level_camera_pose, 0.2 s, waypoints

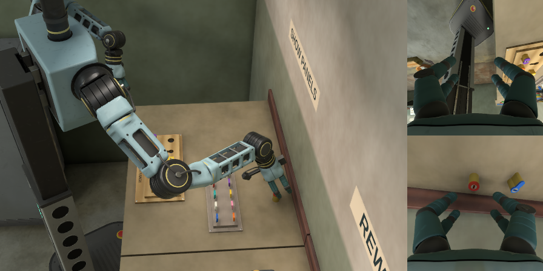R 243 1176 1019, 41 91 10, -23 0 97, 60, tips 19 -38 131, 19 38 131, -19 38 131, -19 -38 131. L -353 1121 1404, -9 91 -42, 98 0 -21, 64, tips 18 40 131, 19 -40 131, -19 -40 131, -19 40 131. Base. Camera 1255, 0 68 73, 100 1 0
R561794505541591510477500597060t500500500i500500500m500500500r500500500 L412780601491591458598500479064t500500500i500500500m500500500r500500500 B500500500

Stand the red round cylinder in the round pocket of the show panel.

R563797504542590506485500599061t500499500i500501500r500501500 L412780601491591459598500479065
